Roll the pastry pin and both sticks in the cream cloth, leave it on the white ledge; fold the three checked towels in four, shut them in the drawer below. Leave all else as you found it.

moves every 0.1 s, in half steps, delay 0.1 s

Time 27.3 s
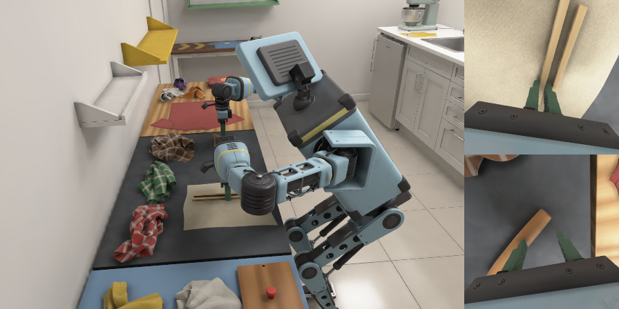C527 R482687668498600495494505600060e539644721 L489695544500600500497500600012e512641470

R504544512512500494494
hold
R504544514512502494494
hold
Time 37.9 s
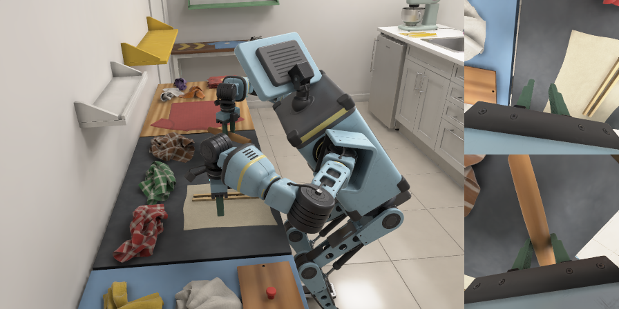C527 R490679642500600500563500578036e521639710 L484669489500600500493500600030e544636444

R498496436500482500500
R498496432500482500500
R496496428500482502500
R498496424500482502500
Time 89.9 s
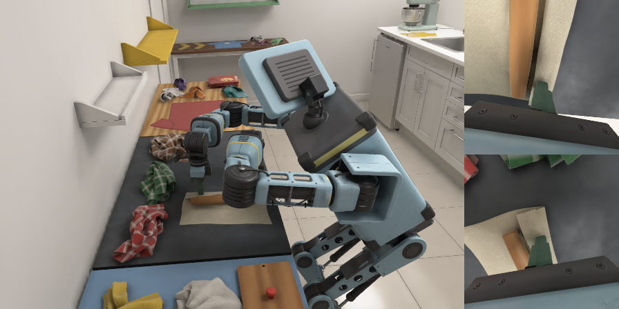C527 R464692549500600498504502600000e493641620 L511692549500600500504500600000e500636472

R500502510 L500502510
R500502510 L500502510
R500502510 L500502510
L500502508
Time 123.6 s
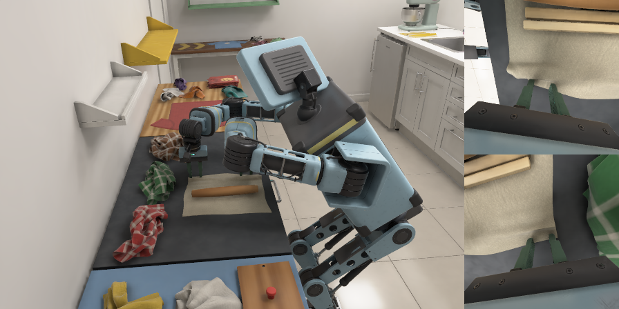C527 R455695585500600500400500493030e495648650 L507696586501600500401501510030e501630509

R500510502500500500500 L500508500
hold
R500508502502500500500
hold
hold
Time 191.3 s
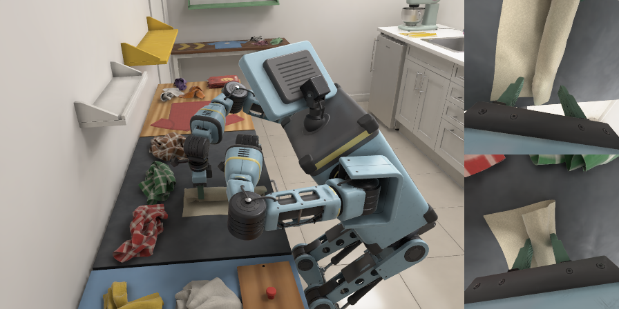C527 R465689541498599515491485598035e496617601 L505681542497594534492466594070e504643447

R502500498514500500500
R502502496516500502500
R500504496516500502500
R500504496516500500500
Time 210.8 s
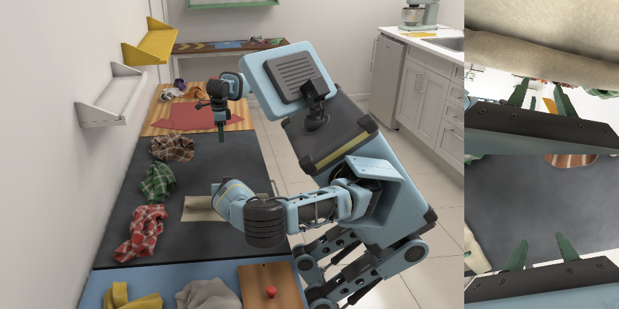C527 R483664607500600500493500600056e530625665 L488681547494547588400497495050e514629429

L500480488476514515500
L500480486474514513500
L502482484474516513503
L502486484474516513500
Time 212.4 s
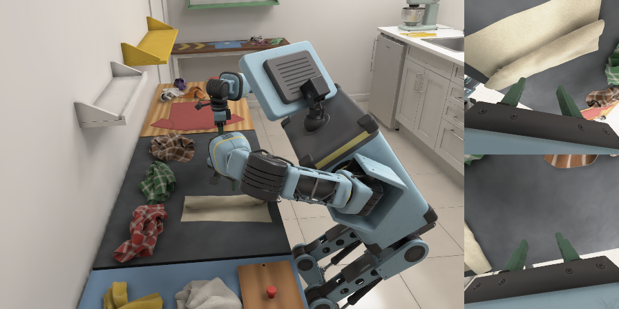C527 R483664607500600500493500600056e530625665 L488674537501591541423474559066e514611442

L500502498488528508500
L502502498488528508500
L500500498488528510503
L500500496488528510500
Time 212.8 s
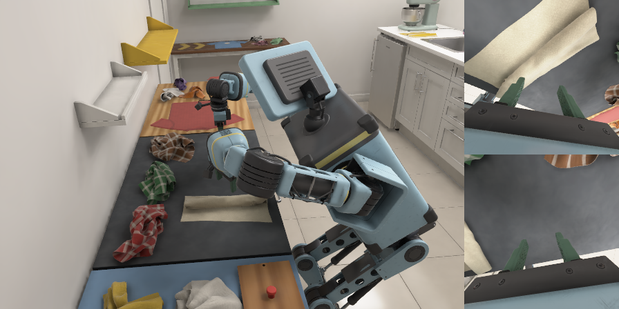C527 R483664607500600500493500600056e530625665 L489674536503595530442477578069e512611446

L500502496486528508500
L500502496486528508500
L500500498488528508504e499488522
L500500496488528508500
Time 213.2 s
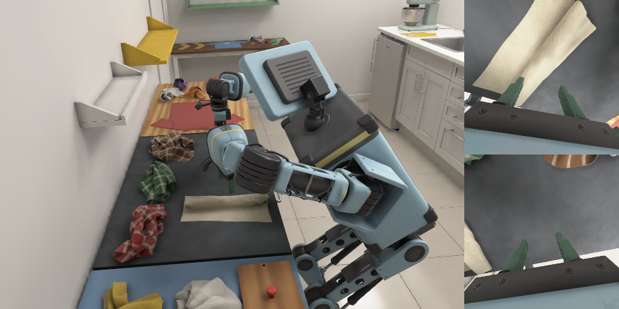C527 R483664607500600500493500600056e530625665 L489675535503598521459482589073e511610451

L500500496486528508500
L500500496486526508500
L500502498488524508500
L500500500494516506500
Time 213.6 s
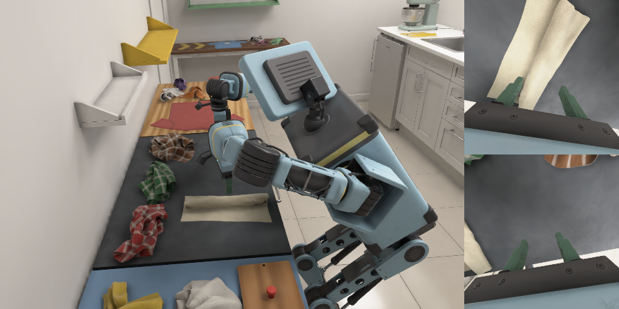C527 R483664607500600500493500600056e530625665 L489675534500599511480489597073e511608455

L500500500498506502500
hold
hold
L500500500500500500497
L498504500498502500500
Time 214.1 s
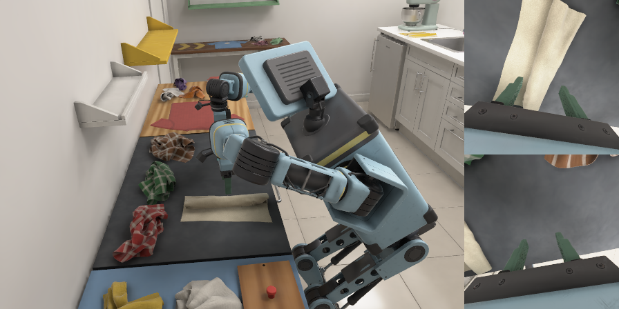C527 R483664607500600500493500600056e530625665 L489675534499600509485491598073e511608455

L494508498496502500497
L494510498496504500497
L494510498496504500500
L494510498498504500497
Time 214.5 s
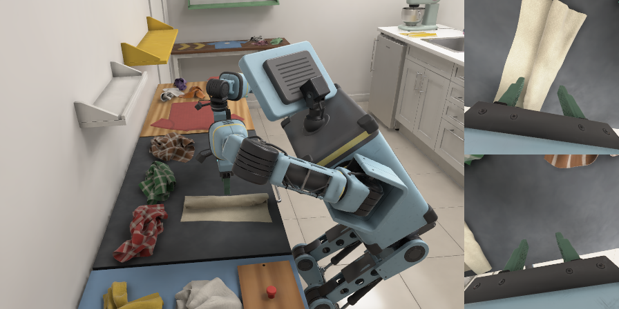C527 R483664607500600500493500600056e530625665 L488676534499600507487493599067e510609457

L494510498498504500500
L494510498498502500497
L496510500498502500500
L496510500498502500500
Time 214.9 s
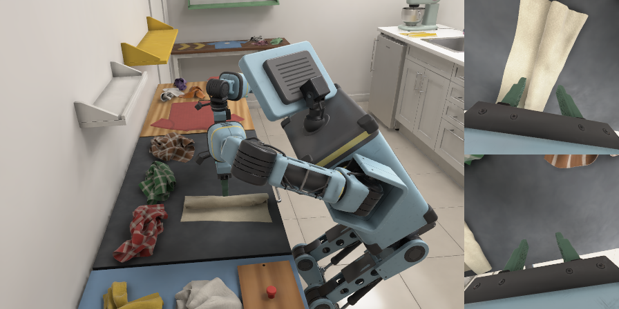C527 R483664607500600500493500600056e530625665 L486679534500600505490495599061e509611458

L494510500496502500500
L494510500496502500497
L496510498498504500500
L498510498498504500497
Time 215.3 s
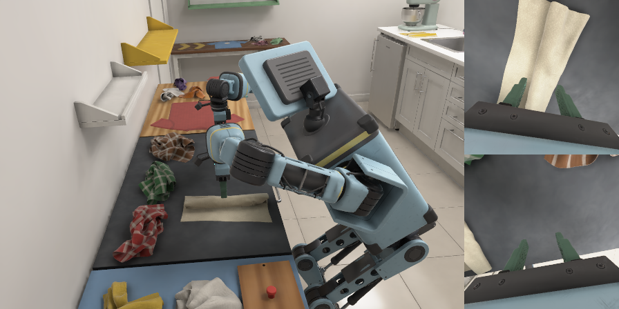C527 R483664607500600500493500600056e530625665 L485681534500600502491498600058e508612459

L498510498
L498512500498502500497
L498512500498502500500
L498510500498502500500
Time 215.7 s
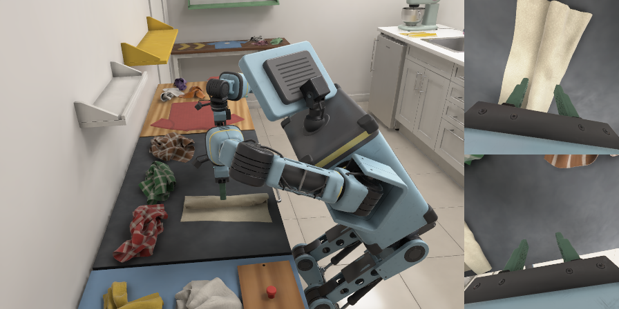C527 R483664607500600500493500600056e530625665 L485684533500600501494499600052e508613460

L498510500498502500500
L500512500
L500512500
L500512500
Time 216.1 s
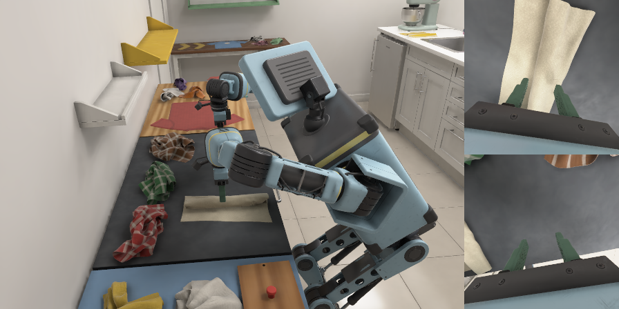C527 R483664607500600500493500600056e530625665 L485686533500600500495500600052e507614461

L500510500
L500510500e500500500
L500512500500500500497e500500500
L500512500e498504502
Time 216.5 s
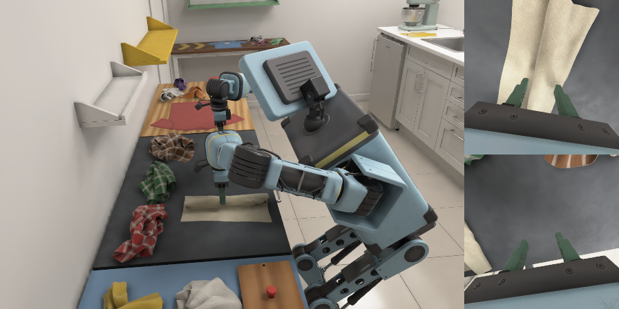C527 R483664607500600500493500600056e530625665 L485688533500600500494500600052e507615461

L500512500e498504502
L500510500
L502510500
L502508500
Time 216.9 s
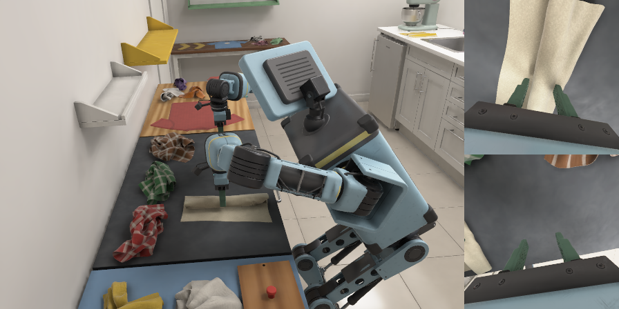C527 R483664607500600500493500600056e530625665 L485691533500600500494500600049e506616461

L500504500
hold
hold
hold
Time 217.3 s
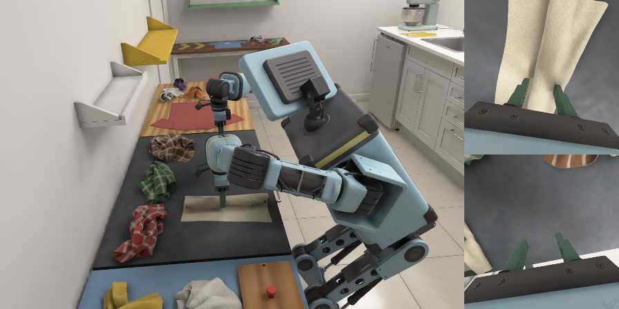C527 R483664607500600500493500600056e530625665 L485692533500600500494500600049e506616461

L500500500500500500496
hold
L500500500500500500496
hold
L500500500500500500496
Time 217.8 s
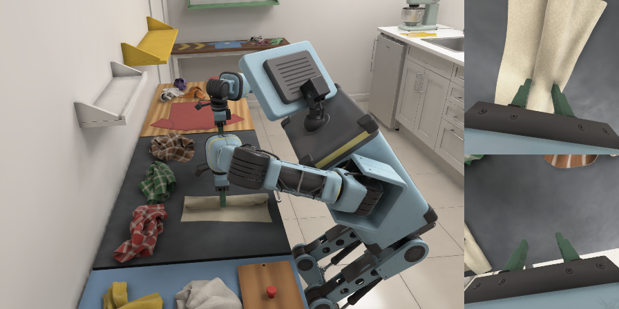C527 R483664607500600500493500600056e530625665 L485692533500600500494500600041e506616461

hold
L500500498500500500496
hold
L500500500500500500496
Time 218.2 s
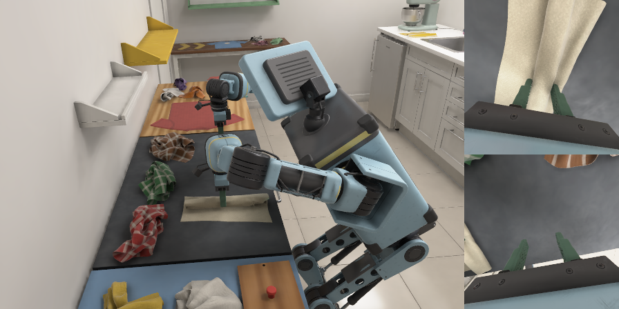C527 R483664607500600500493500600056e530625665 L485692533500600500494500600038e506616461

hold
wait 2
L500500500506500500500
L498498500516500500500
L498496500524500503500
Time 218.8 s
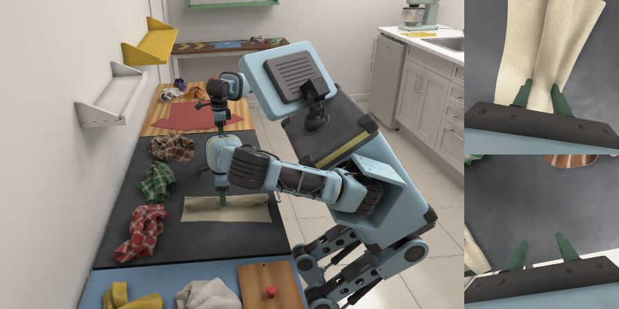C527 R483664608500600500493500600056e530625665 L485692533500600503495497600038e506617458

L500496500526500503500
L502496500526500503500
L500496500526500503500
L500496498526500501500
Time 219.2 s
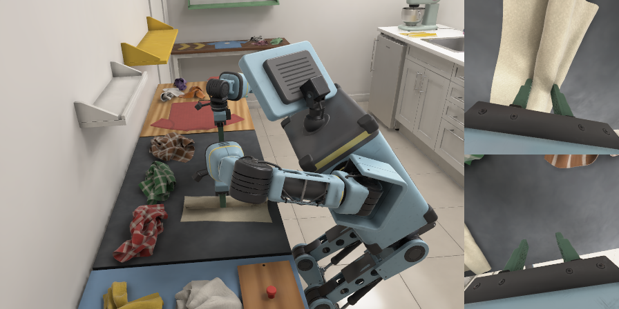C527 R483664607500600500493500600056e530625665 L485691533498597523495477597038e508621446

L500498498526500501500e513518450
L500498498526500503500
L500496498526500503500
L502496498526500501500
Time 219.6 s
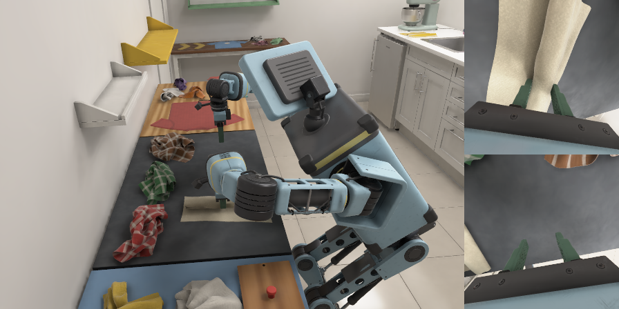C527 R483664607500600500493500600056e530625665 L485690533497591542495458591038e511626436

L500496498526500503500
L500496498526500503500
L500498496526500501500
L500498496526500501500
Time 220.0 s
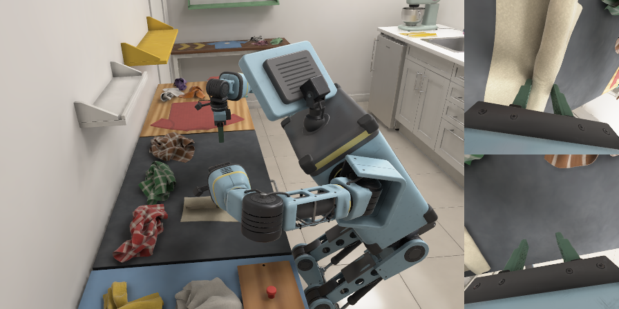C527 R483664607500600500493500600056e530625665 L485690533496580559496441580038e514634427

L500498496526500503500
L500496498526498503500
L500496500526498503500
L500498500520500502500
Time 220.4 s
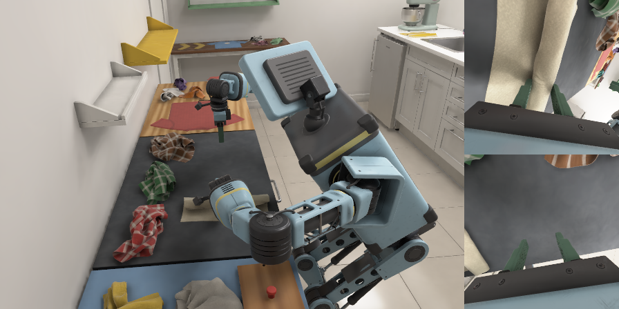C527 R483664607500600500493500600056e530625665 L485689532494567574497426567038e519643419

L500498500510500500500
hold
hold
hold
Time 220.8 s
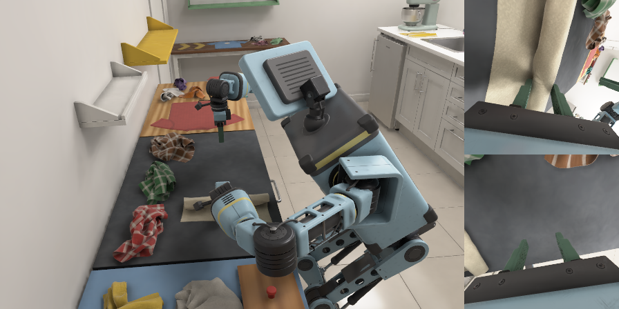C527 R483664607500600500493500600056e530625665 L485689532494562579497421561038e519646418

hold
hold
R492502484496500500500
R483502466492500500500
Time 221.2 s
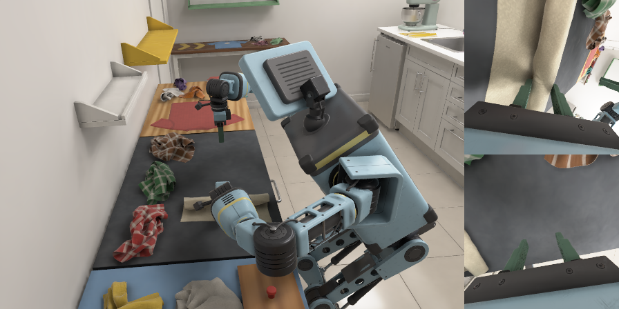C527 R482664607500600499493501600056e529625665 L485689532494562579497421562038e519646418

R477504451492500500500 L500500498
R473506441492500500500
R472508433490500500500
R470510427490500500500
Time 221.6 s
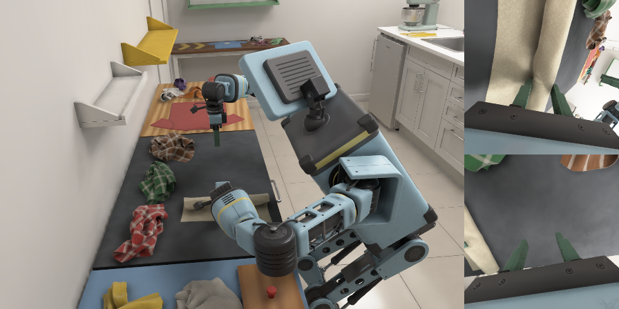C527 R477665595501600493493507599056e521624658 L485689532494562578497421562038e520646418

R470510423490500500500e457490453
R470510419492500500500e457488449 Le500494498
R472510417492500502500e459494449
R476514417490500500503e461500449
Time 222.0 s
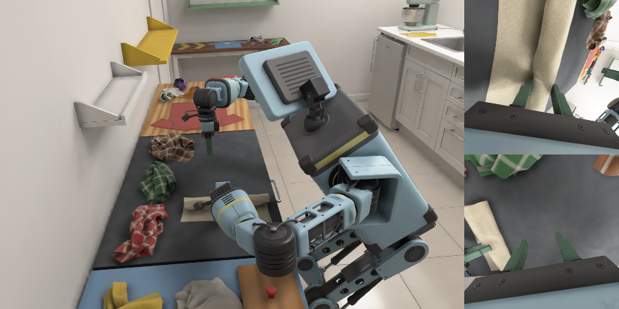C527 R470667578502599486493514599056e512622647 L485689532494562579497421562038e520645418

R482514422490500500500
R486514426490500500500
R490514424492500502500
R492520422492502502500
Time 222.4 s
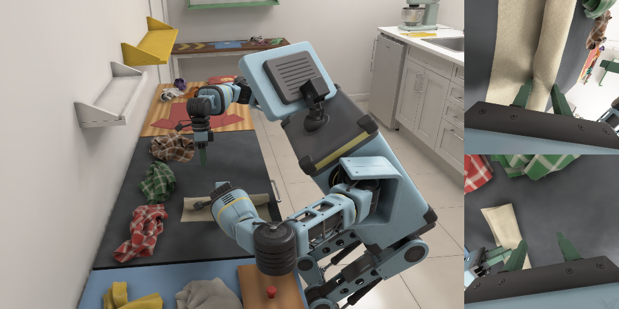C527 R466670561502598479493521598059e504624636 L485689532494562578497421562038e519645418

R494524418492502500500e473502445
R496526416492500500500
R498526420494500502500
R498526428494502502500
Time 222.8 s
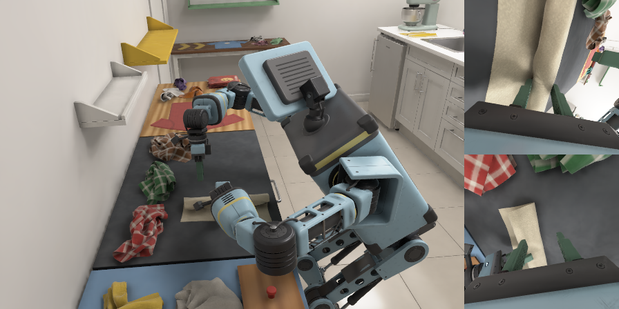C527 R465675542502597474494526596059e498625623 L485689532494562578497421562038e519645418

R497520442492502500500
R499514458492500500500
R501508478
hold
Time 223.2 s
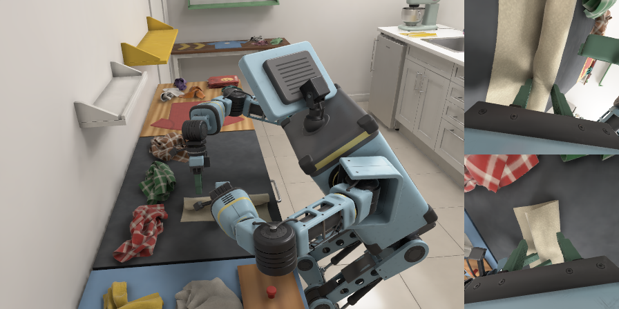C527 R465679531502595469495531595059e496628617 L485689532494562578497421562038e519645418

hold
hold
R500502500500500500497
R500504498
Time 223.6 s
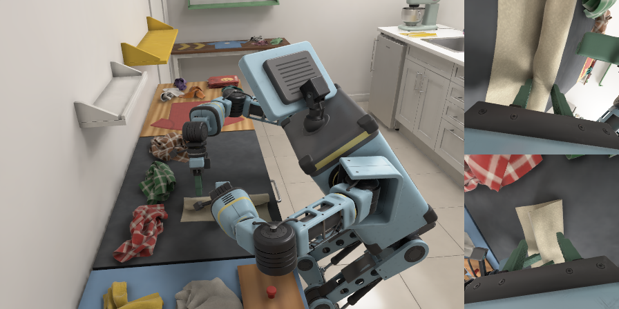C527 R465679531502595469495531595059e496628617 L485689532494562579497421562038e519645418

R500508498
R500510496
R500512496
R500512496
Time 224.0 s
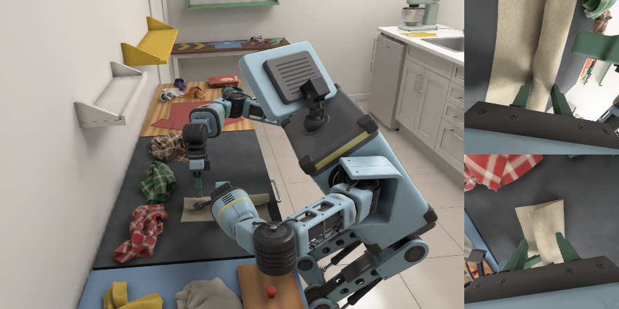C527 R465682530502595469495531595056e495629617 L485689532494562578497421562038e519645418

R500510496
R500508496500502500497
R500510496500502500497e500500498
R500510496e500496496
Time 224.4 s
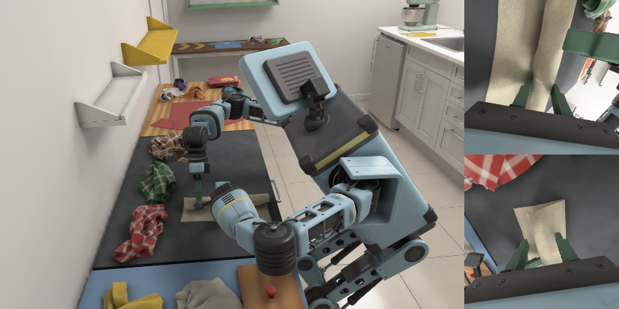C527 R465684529502595469496531595053e495630616 L485689532494562578497421562038e519645418

R500510494
R500510496
R500512498
R500510498
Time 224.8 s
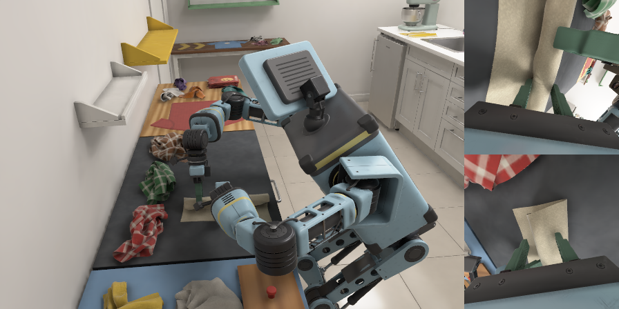C527 R465686528502595469496531595053e495631615 L485689532494562579497421562038e519645418

R500510496
R500510496
R500512496
R500510498
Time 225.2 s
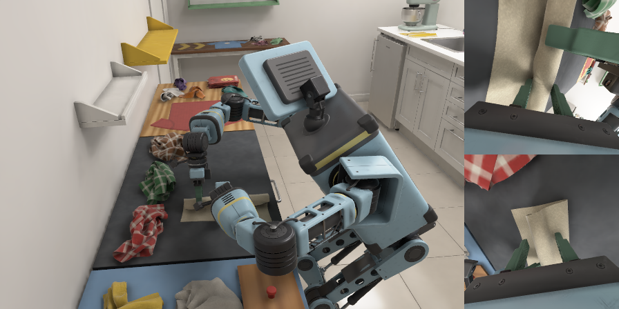C527 R465689527502595469496531595053e494632614 L485689532494562578497421562038e519645418

R500506498
hold
hold
R500500502500500500496
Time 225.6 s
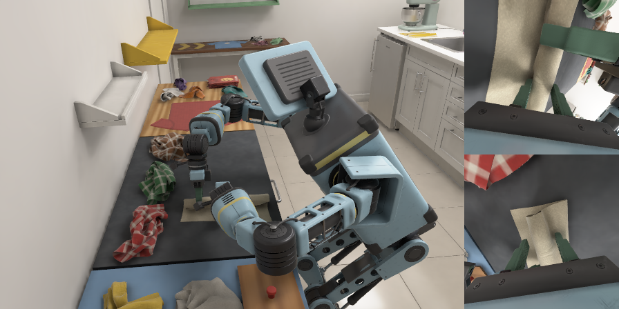C527 R465689527502595469496531595053e494632614 L485689532494562578497421562038e519645418

hold
R500500500500500500496
hold
R500500500500500500496
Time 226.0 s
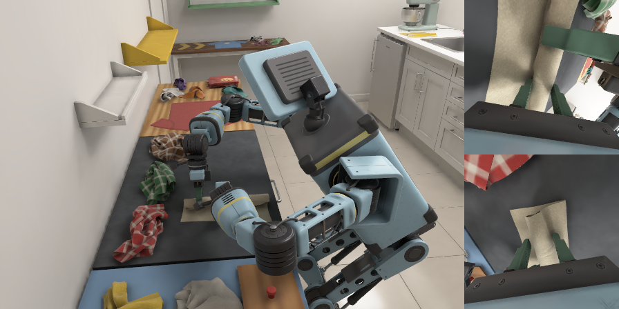C527 R465689527502595469496531595045e494632614 L485689532494562578497421562038e519645418

hold
R500500500500500500496
hold
R500500498498500500496
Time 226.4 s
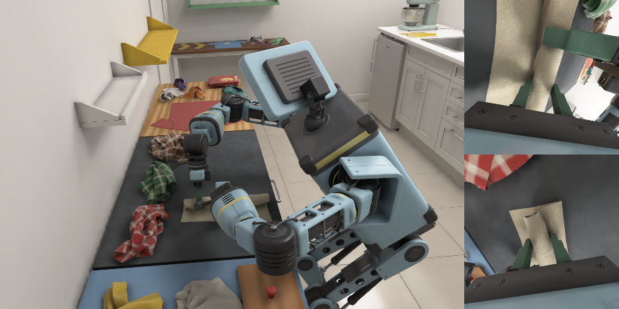C527 R465689527502595469496531595037e494632614 L485689532494562578497421562038e520645418

hold
R500498500500500500500
hold
R502500500500500500496
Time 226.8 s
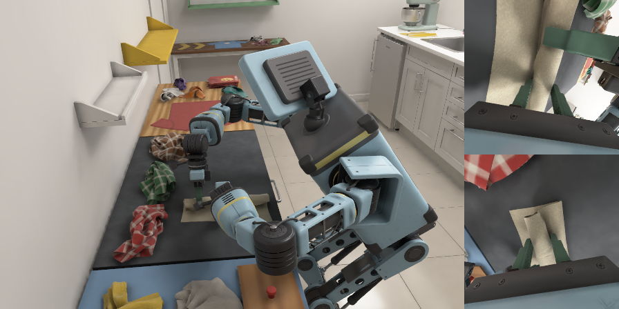C527 R465689527502595469495531595035e494632614 L485689532494562578497421562038e520645418

hold
R500500500500500500505
hold
L500498502
L500498504502500500510
L500498504500502500509
L500498502500502500509
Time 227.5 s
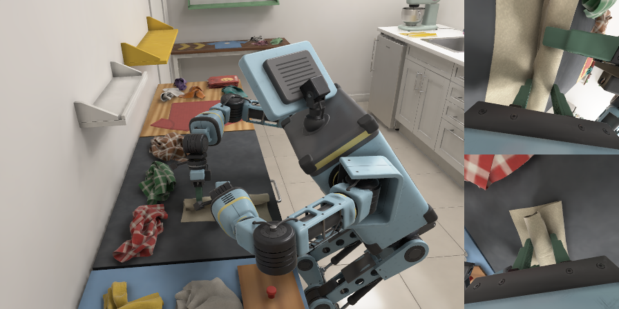C527 R465689527502595469495531595035e494632614 L485689532494561579497421561047e519645419

L500496498
L502490492500500500504
L502484484
L503480476
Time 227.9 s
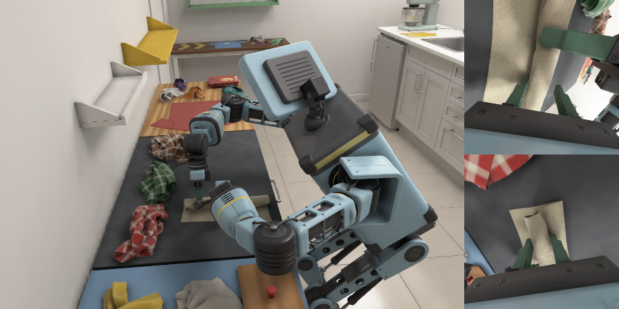C527 R465689527502595469495531595035e494632614 L485687531495562578497421562052e520644417

L503480474
L501484476
L500490486
L502496496500500500503
